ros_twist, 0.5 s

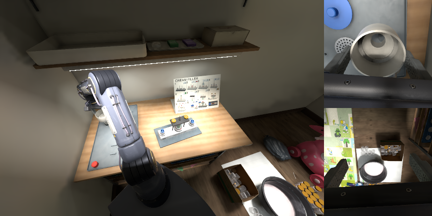R 326 -343 342, 0 0 -100, 47 88 0, 110. L 101 714 147, 0 0 -100, -65 76 0, 91. Base. Head 43 47. Camera 29 56 749, 50 46 -73, 68 -73 0

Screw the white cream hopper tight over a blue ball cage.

right_twist: {linear: {x: 0.000, y: -0.001, z: 0.000}, angular: {x: 0.00, y: 0.00, z: 0.00}}
right_gripper: {position: 0.110}
left_twist: {linear: {x: 0.098, y: -0.189, z: 0.054}, angular: {x: 0.00, y: 0.00, z: 1.07}}
left_gripper: {position: 0.088}
cmd_vel: {linear: {x: 0.000, y: 0.000}, angular: {z: 0.000}}
head: {pan: 0.00, tilt: 0.00}
